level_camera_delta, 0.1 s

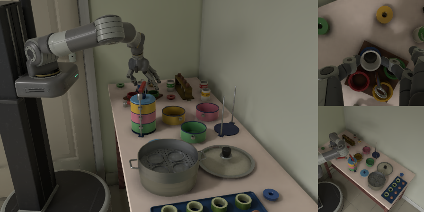R -104 637 1667, 6 95 32, 98 0 -19, 41, tips 0 -34 175, 30 95 177, 0 30 177, -30 95 177. Base. Camera 707, 0 43 91, 100 1 0

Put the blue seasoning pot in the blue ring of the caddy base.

R500501500500500500499t500499500i500500500m500501500r500500500
